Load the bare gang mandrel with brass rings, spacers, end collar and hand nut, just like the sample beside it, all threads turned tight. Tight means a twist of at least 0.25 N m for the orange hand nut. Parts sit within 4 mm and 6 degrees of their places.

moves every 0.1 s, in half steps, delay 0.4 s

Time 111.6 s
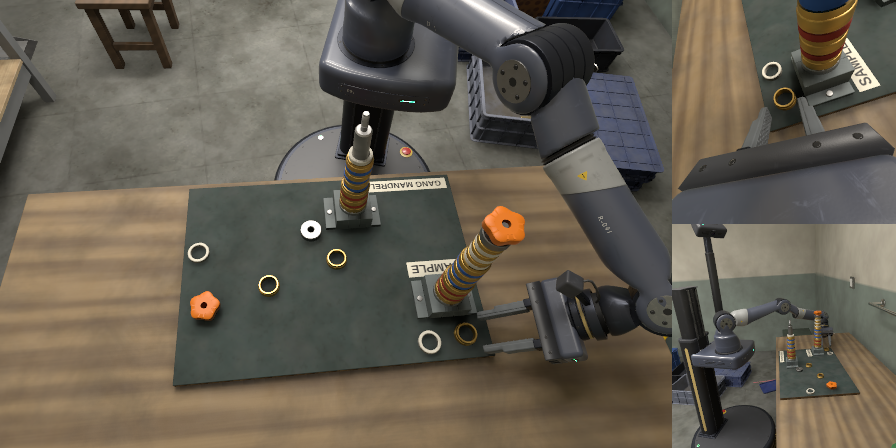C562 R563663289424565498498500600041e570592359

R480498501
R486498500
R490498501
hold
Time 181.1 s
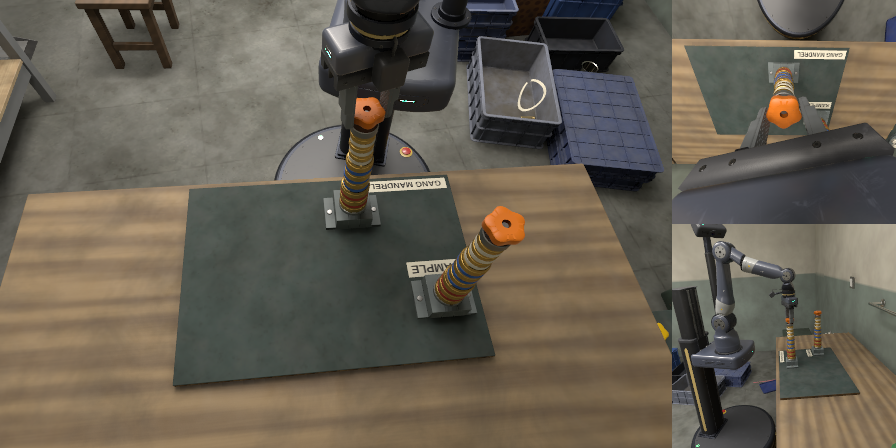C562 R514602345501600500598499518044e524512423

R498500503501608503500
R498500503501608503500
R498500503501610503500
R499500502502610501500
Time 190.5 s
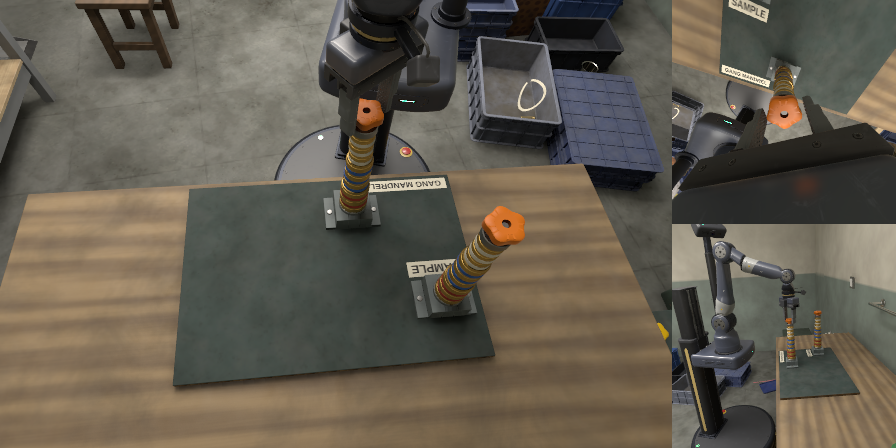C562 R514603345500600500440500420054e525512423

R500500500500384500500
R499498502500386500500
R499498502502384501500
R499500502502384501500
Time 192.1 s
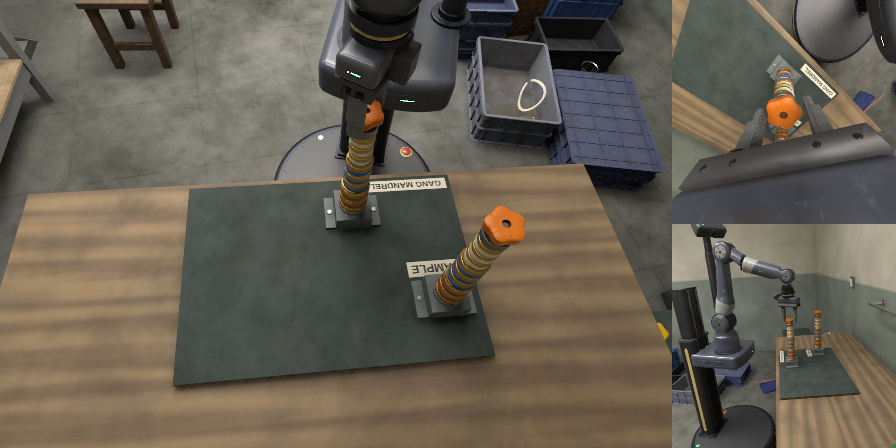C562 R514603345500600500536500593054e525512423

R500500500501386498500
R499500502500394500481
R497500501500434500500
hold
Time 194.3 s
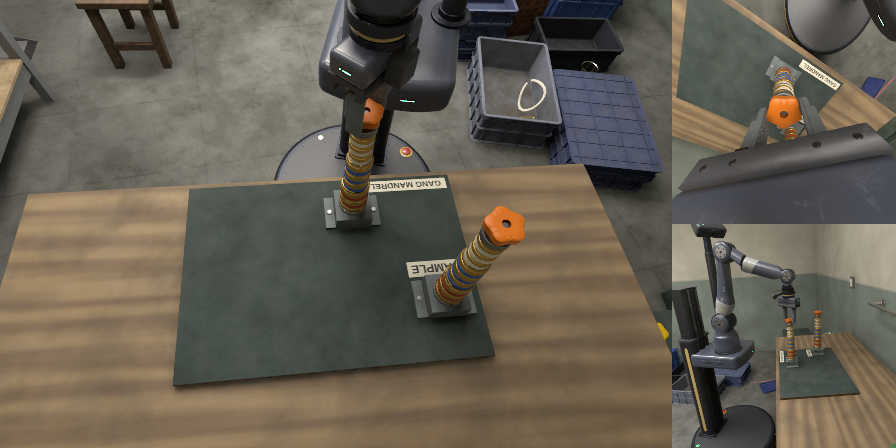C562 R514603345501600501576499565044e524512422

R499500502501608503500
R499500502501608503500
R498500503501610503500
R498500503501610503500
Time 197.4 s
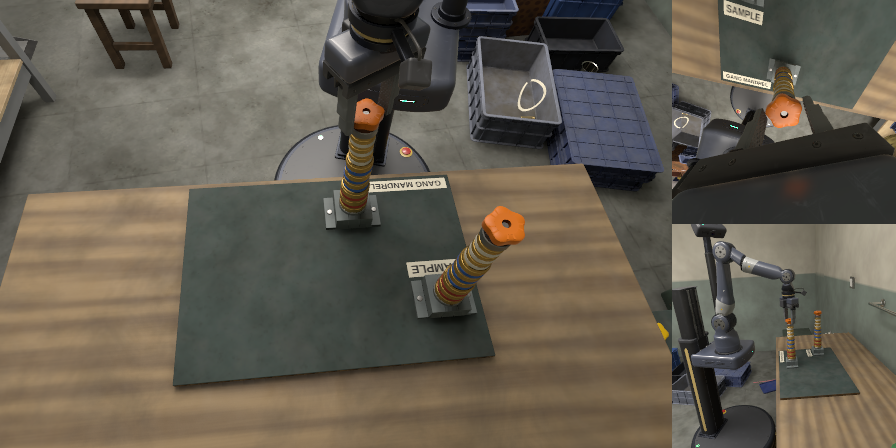C562 R514603345500600500433500426054e525512422

R499500502502384501500
R499498502500382500500
R499500502501382498500
R499500502503382499500
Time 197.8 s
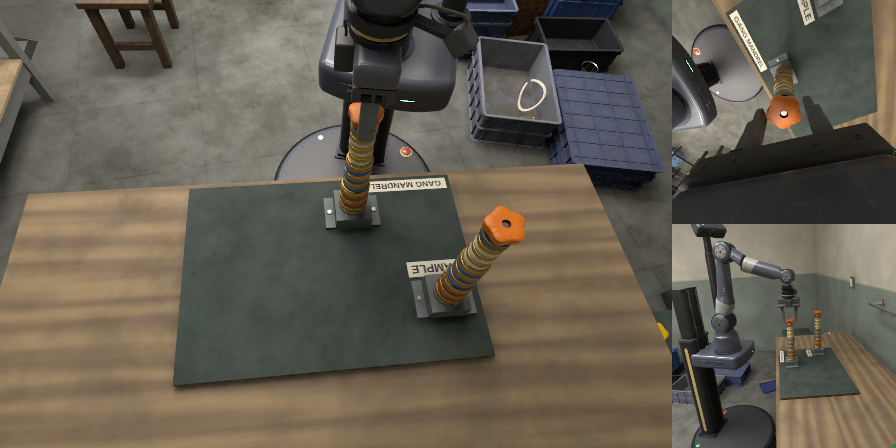C562 R514603345500600500515500401054e525512422

R500500500502382501500
R500498500500384500500
R499498502500384500500
R499500502500384500500
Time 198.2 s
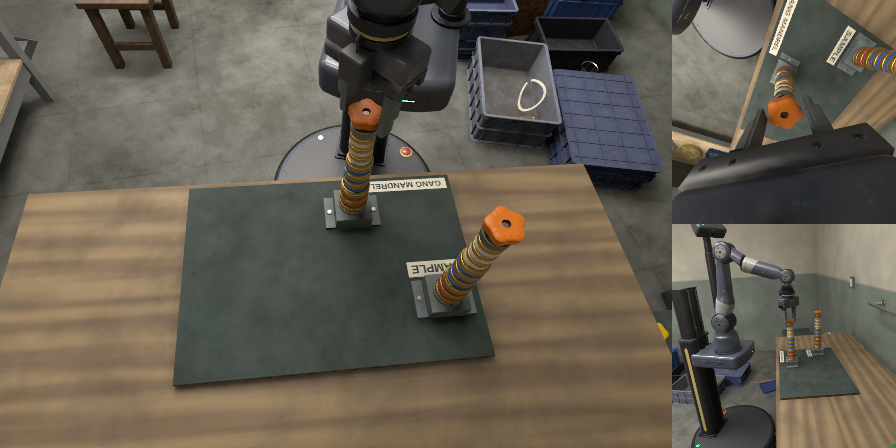C562 R514603345500600500587500450054e525512422

R499500502502384501500
R499500502502382501500
R500500500501384498500
R499498502501392498481
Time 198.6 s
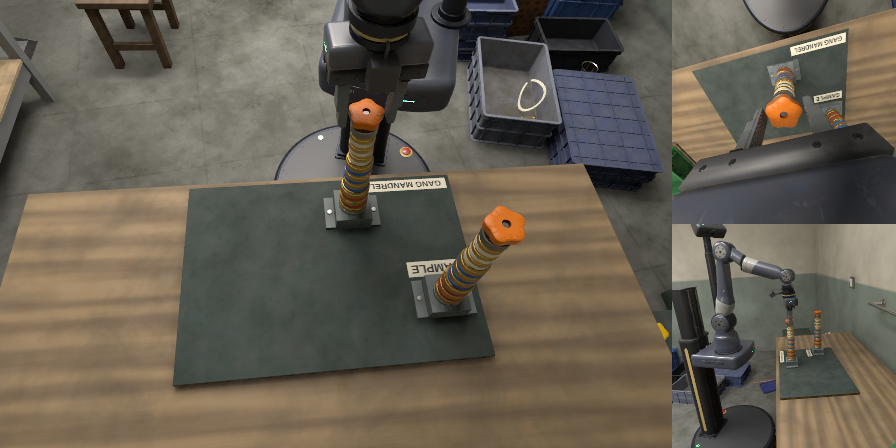C562 R514603345500600500593500536054e525512423

R497498501500432500500
hold
hold
R499500502500500500500
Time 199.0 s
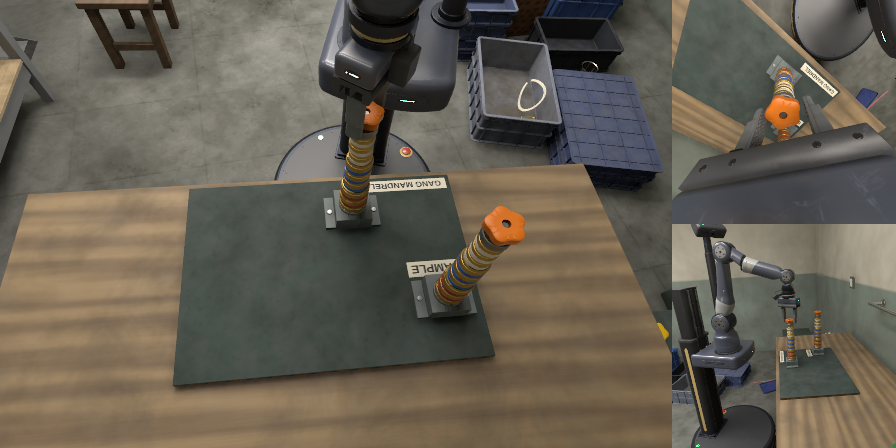C562 R514603345500600500532500595054e524512422

hold
hold
R499500502500544500500
R499500502500590500500
R500500500499604502500
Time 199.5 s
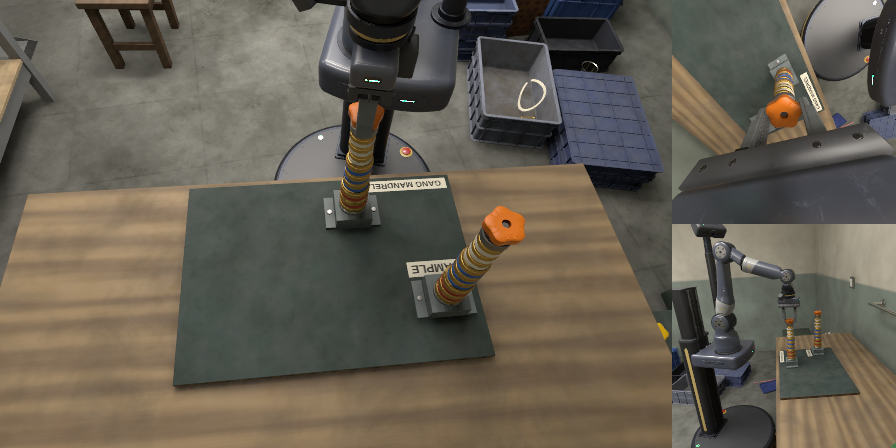C562 R514603345500600500512500599044e524512422

R500500500499604502500
R499500502499606502500
R499500502499604502500
R499500502499606502500
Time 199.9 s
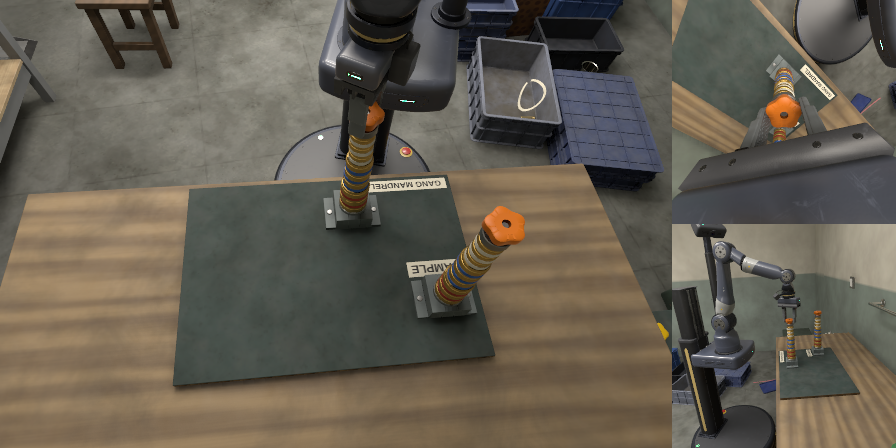C562 R514603345500600500561499579044e524512422

R497500501499606502500
R497500501499606502500
R497500501499606502500
R499500502499606502500
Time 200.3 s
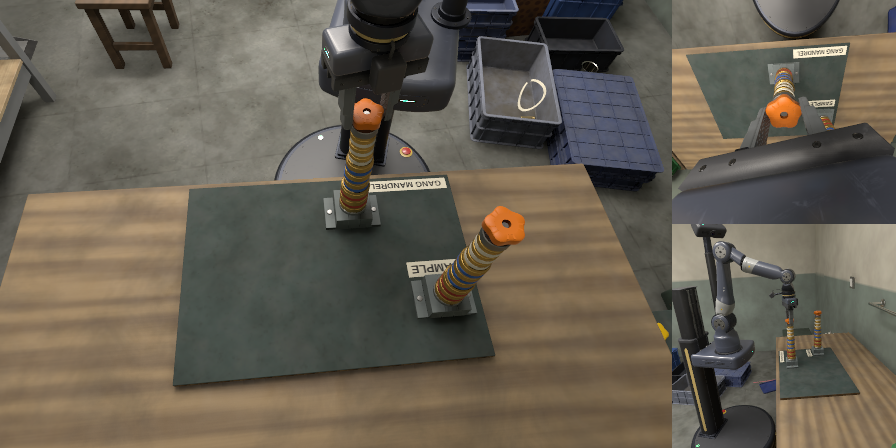C562 R514603345501600500599499512044e524512422

R499500502499602502500
R497500501499584502500
R497500501501562503500
R497500501501556503500
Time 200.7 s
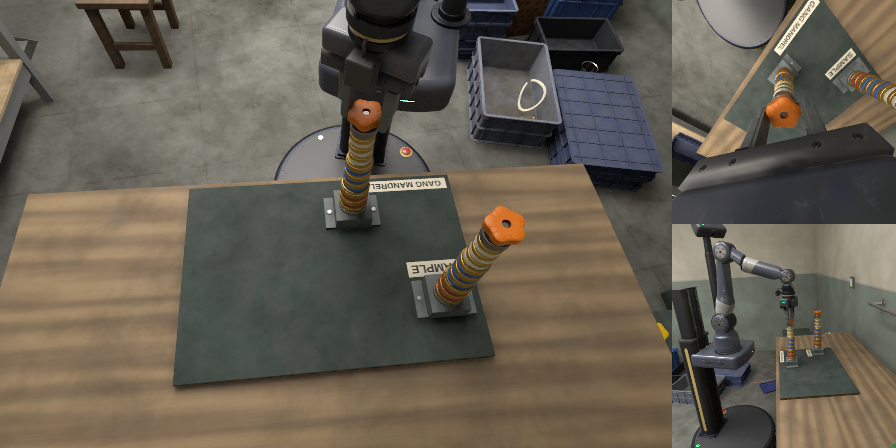C562 R514603345501600500578499437044e524512422

R497500501501552503500
R496500502501540503500
R496500502501526503500
R499500502500490500500
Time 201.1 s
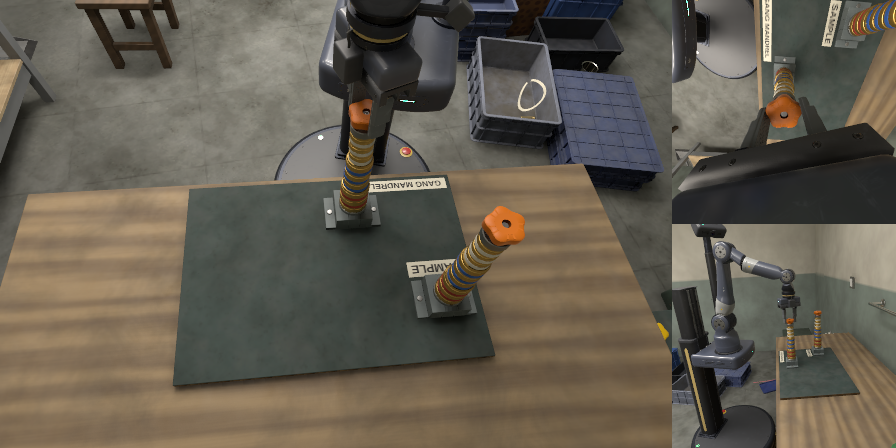C562 R514603345501600500534500406044e524512422

hold
hold
hold
hold
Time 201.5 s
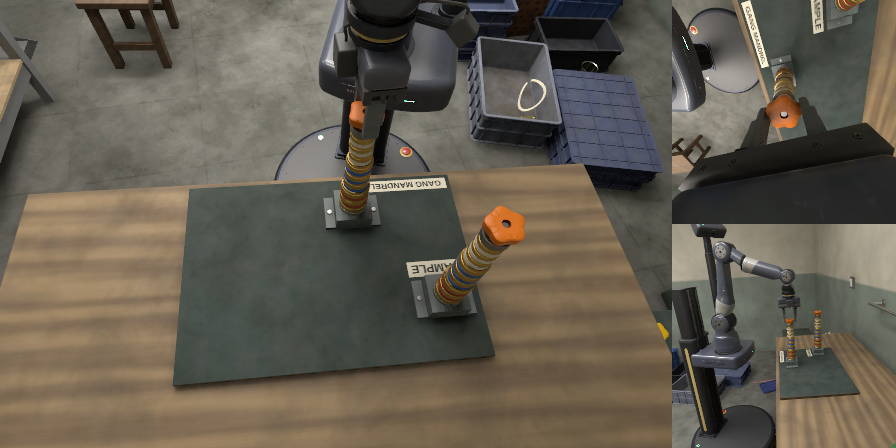C562 R514603345501600500520500402044e524512422

R499500502500512500500
R499500502500528500500
R499500502500536500500
R499500502500534500500
R499500502500522500500
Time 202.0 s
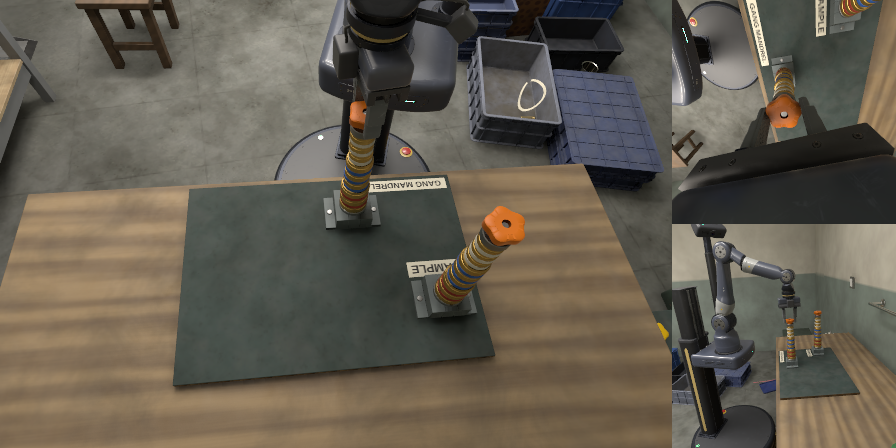C562 R514603345501600500519500402044e524512422

hold
R499500502500506500500
hold
hold
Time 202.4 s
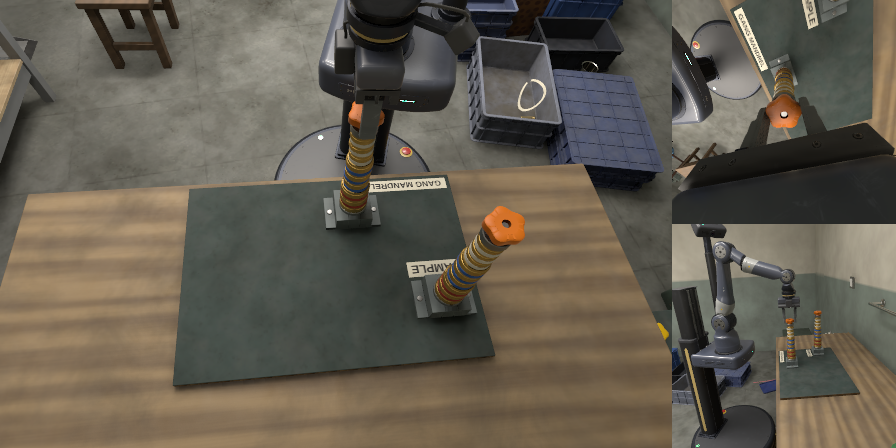C562 R514603345501600500499500400044e524512422

R499500502500504500520
hold
hold
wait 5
R500496500500502500511
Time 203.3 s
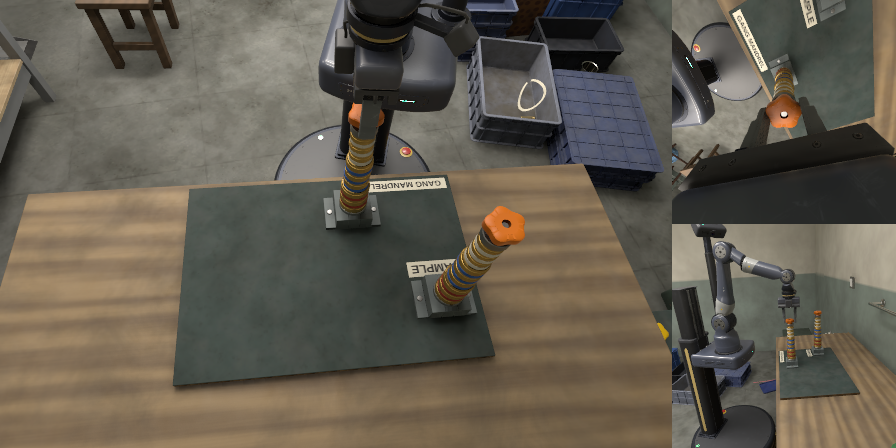C562 R514603345501600500498500400044e524512422

R500486500
R499470502
R499448509
R501430517
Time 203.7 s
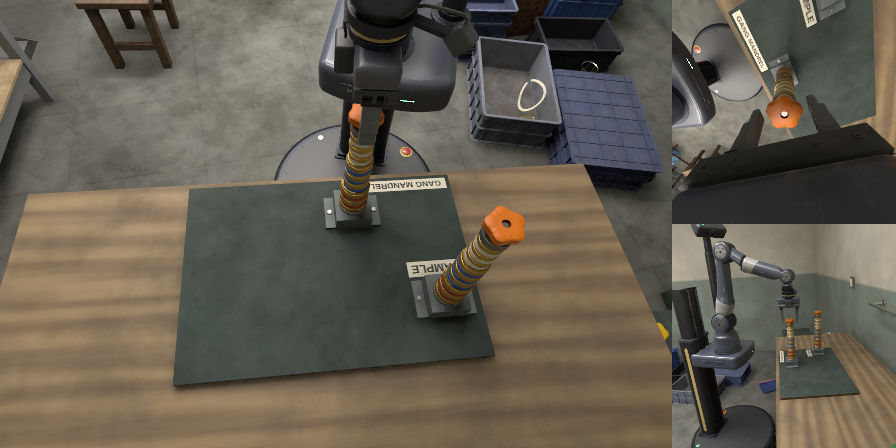C562 R514604345501600500497500400068e524512422

R503428535
R506434552
R508454560
R507472559
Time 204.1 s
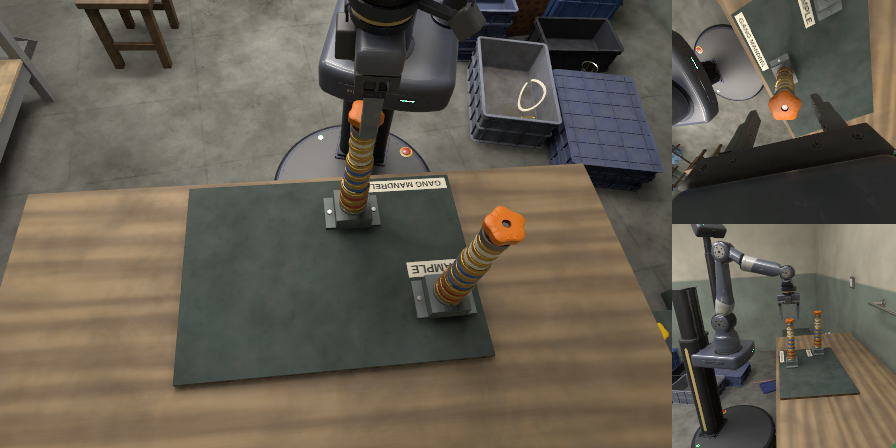C562 R514597345501600500496500400075e525511425

R505482544
R503490528
R501496513
R499500504
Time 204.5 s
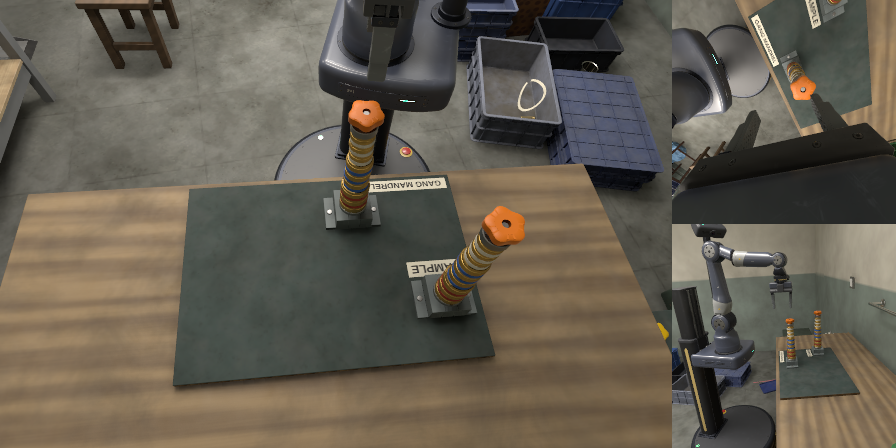C562 R516583357501600500496500400075e527510441

hold
hold
hold
hold
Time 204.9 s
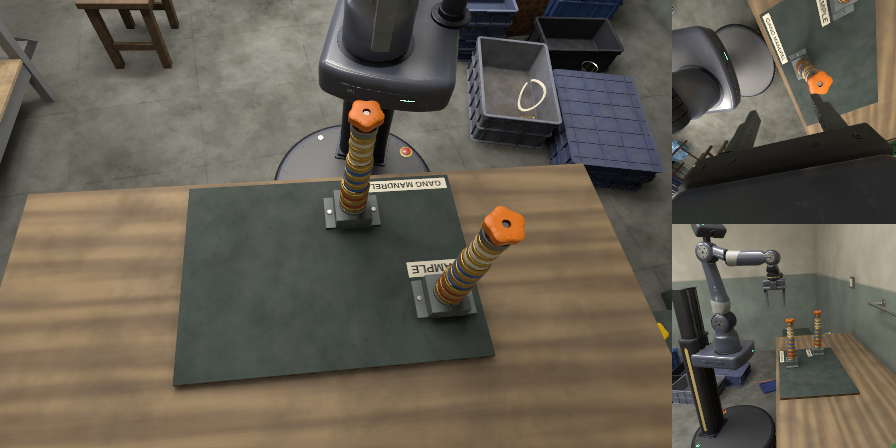C562 R517581362501600500496500400075e528510445

hold
hold
hold
hold
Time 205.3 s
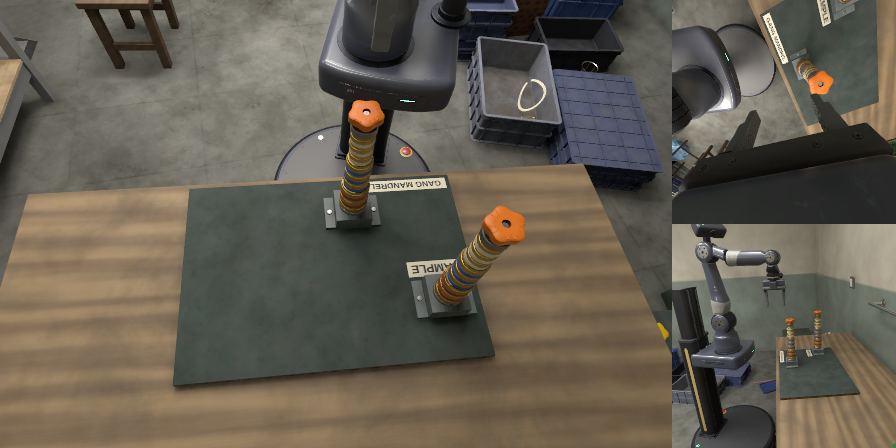C562 R517581362501600500496500400075e528510445

hold
hold
hold
hold
